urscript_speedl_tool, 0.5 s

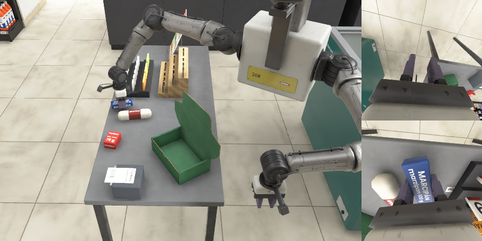R -305 1070 1403, 0 100 0, -25 0 97, 40. L 280 920 675, 0 100 0, -100 0 -2, 30. Base. Camera 1108, 0 65 76, 100 0 0

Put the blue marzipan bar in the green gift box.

speedl(in_tool([-0.069, -0.146, -0.112, -0.01, 0.01, 0.63]), a=5) # right
rq_move(152) # right
speedl(in_tool([0.000, 0.000, 0.000, 0.00, 0.00, 0.00]), a=5) # left
rq_move(174) # left
set_base([0.000, 0.000, 0.000])
